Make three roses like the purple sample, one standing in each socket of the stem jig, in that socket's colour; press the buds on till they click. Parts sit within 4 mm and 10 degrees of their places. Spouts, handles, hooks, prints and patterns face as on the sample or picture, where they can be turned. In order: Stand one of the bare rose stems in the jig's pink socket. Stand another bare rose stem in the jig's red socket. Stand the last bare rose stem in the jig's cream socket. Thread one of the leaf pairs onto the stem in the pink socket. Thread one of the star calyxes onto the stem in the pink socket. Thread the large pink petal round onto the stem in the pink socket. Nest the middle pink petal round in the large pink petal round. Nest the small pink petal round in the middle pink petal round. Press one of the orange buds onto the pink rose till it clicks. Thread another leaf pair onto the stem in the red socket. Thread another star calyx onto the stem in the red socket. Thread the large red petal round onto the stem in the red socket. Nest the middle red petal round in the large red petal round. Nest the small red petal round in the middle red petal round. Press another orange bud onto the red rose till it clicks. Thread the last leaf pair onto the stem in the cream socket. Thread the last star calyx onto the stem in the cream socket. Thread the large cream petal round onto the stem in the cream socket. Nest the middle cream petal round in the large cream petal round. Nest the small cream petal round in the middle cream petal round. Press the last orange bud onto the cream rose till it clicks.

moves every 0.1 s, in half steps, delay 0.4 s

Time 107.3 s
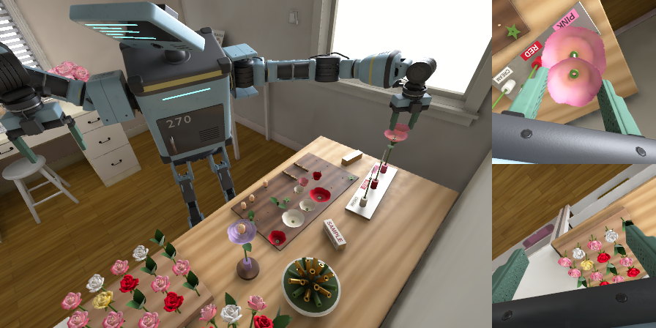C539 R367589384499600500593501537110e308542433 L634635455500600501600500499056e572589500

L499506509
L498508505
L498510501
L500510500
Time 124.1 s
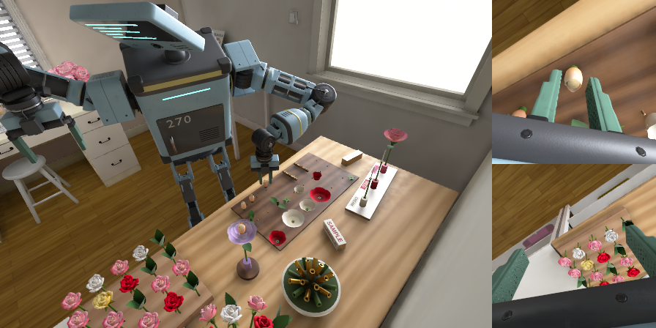C539 R367589384499600500593501537110e308542433 L506685445501600499600499499020e566616489

L503480501
L507458502
L533446503
L561442506
L581442507
L588446509
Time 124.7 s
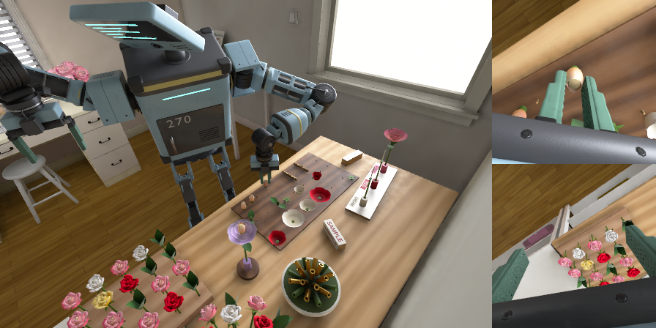C539 R367589384499600500593501537110e308542433 L506681445501600499600499499019e567613490

L593448509
L594450507
L596452506
L596454508
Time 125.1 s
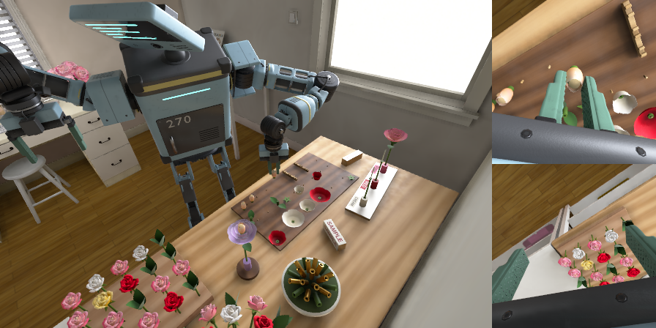C539 R367589384499600500593501537110e308542433 L520670446501600499600499499019e571602504

L597454510
L599454509
L596456508
L598458507
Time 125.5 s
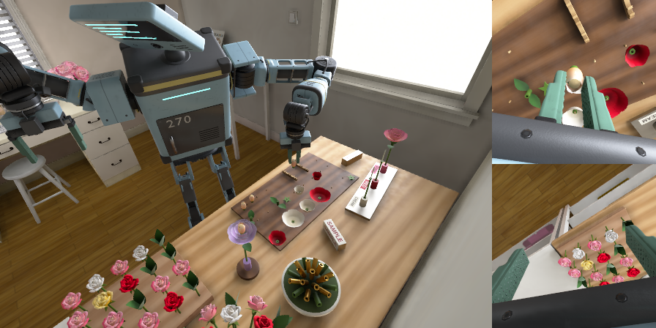C539 R367589384499600500593501537110e308542433 L543657448500600499600500499019e572594519

L599458509
L599458509
L599460509
L600462507
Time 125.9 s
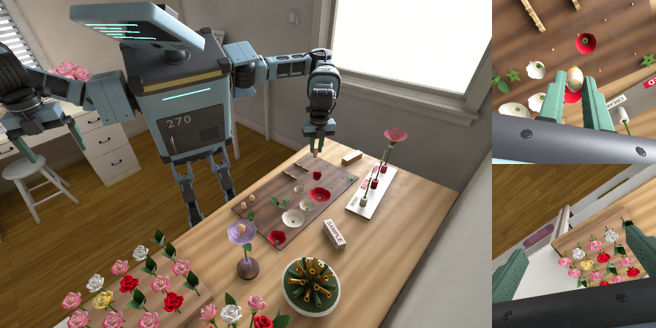C539 R367589384499600500593501537110e308542433 L562648450500600500600500499019e570590527

L600464507
L601464509
L601466509
L601468509e509494461
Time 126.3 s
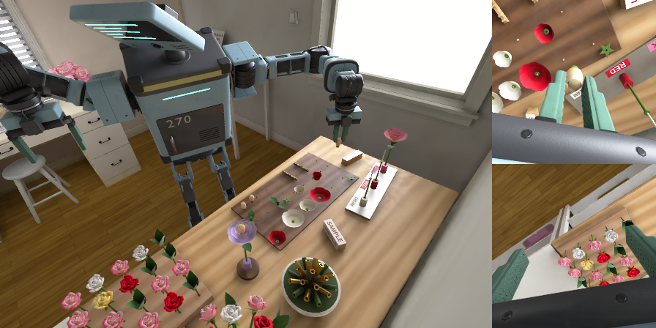C539 R367589384499600500593501537110e308542433 L586638453500600500600500499019e570589527

L605472507
L605474507
L594488509
L587496507
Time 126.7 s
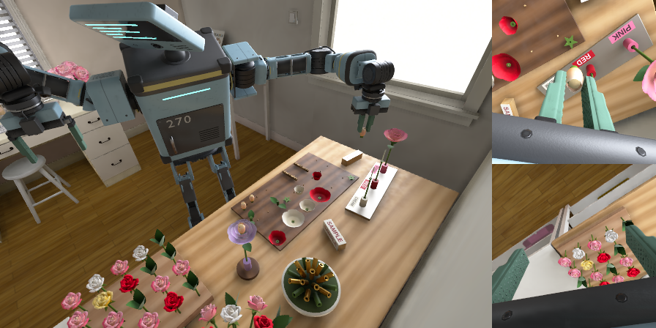C539 R367589384499600500593501537110e308542433 L605632455499600500600501499019e572589521

L565510504
L539526501
L517526500
L506514500
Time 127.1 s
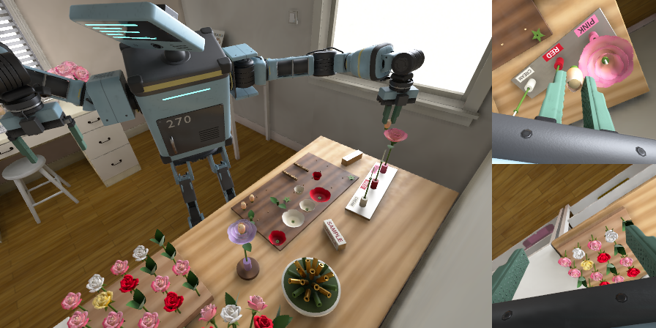C539 R367589384499600500593501537110e308542433 L627627457499600499600501499019e573587507

hold
hold
hold
L500502500
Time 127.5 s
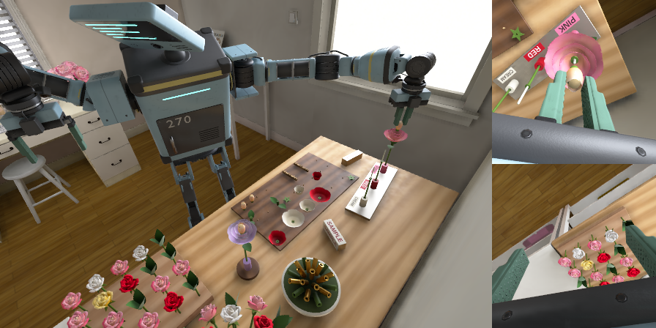C539 R367589384499600500593501537110e308542433 L634632457500600500600500499019e573588502

L498508501
L498510501
L499510503
L501510502
L500510500
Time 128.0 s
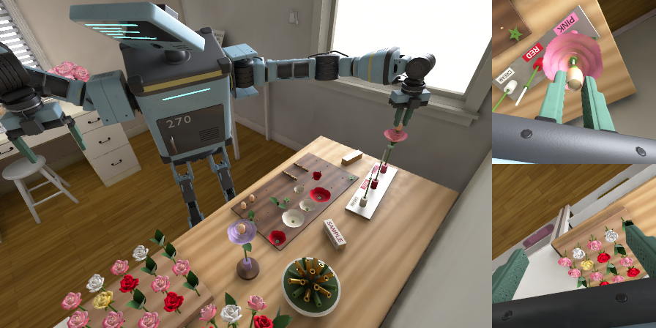C539 R367589384499600500593501537110e308542433 L634632457500600500600500499019e573589503

L499512498
L500512500
L500510500
L500510500
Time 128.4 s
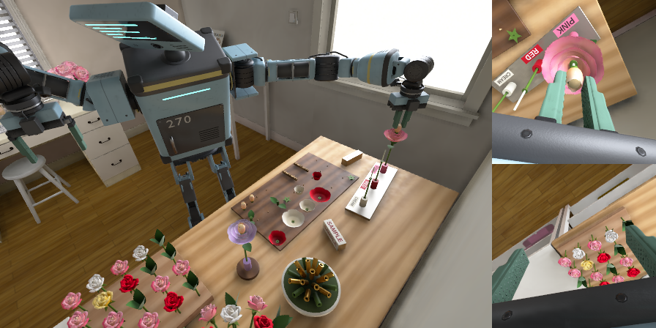C539 R367589384499600500593501537110e308542433 L634635458500600500600500499019e573589503

L500508500
hold
hold
L500504500
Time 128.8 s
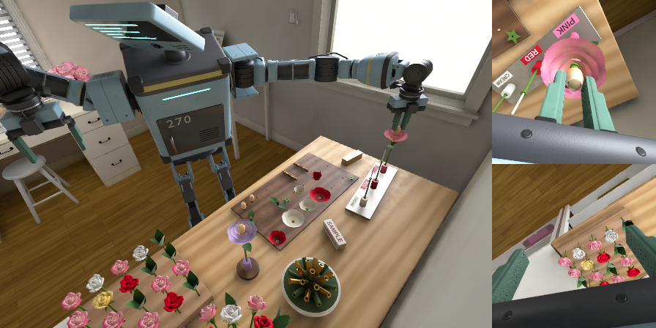C539 R367589384499600500593501537110e308542433 L634637458500600500600500499019e573590504

L500508500
L500512500
L500514500
hold
L503514501
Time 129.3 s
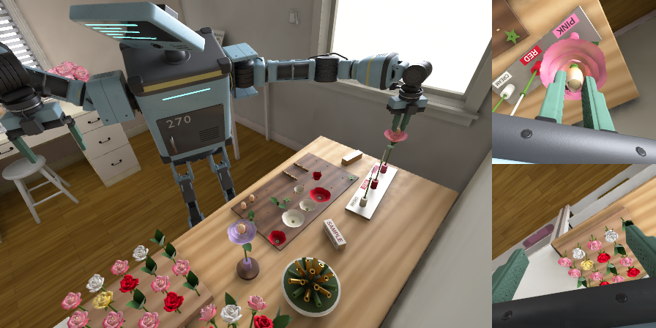C539 R367589384499600500593501537110e308542433 L634638458500600500600500499019e573590504

hold
hold
L503508501503500501500
L503502501
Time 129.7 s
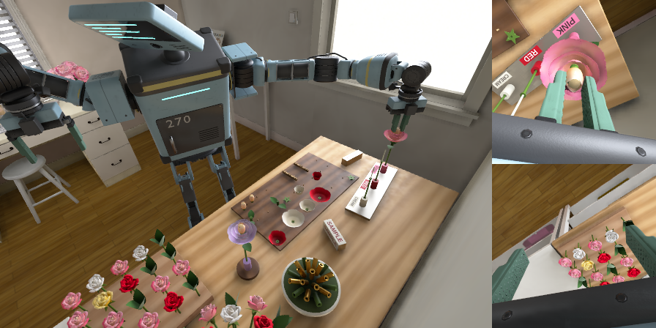C539 R366589384499600501593501537110e308542433 L634638458501600500600499499019e573591504

L500498500
L500494500
hold
L500496500
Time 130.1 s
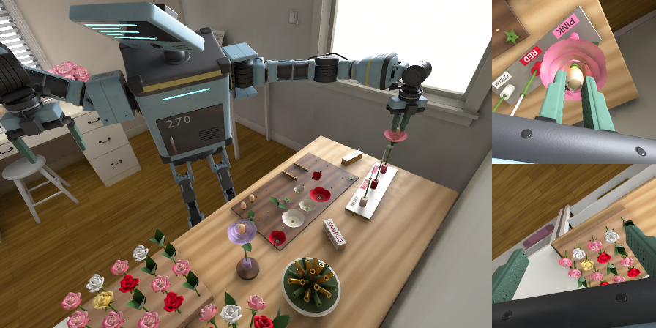C539 R367589384499600501593501537110e308542433 L634638458500600500600500499019e573591503

hold
hold
L500502500
L499504498
